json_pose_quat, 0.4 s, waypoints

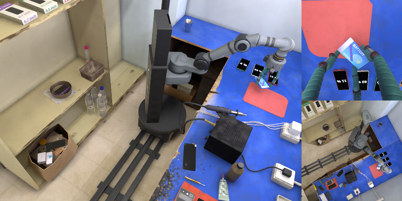R 602 -228 830, 0 0 -100, -99 -12 0, 81. Base. Camera -310 -1278 1835, 10 66 -74, 99 -7 7
{"arm": {"position": [0.602, -0.228, 0.830], "rotation": [0.001, 0.747, -0.664, 0.001], "gripper": 0.081}, "base": [0.000, 0.000, 0.000]}

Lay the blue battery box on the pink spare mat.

{"arm": {"position": [0.608, -0.264, 0.806], "rotation": [0.001, 0.737, -0.676, 0.004], "gripper": 0.072}}
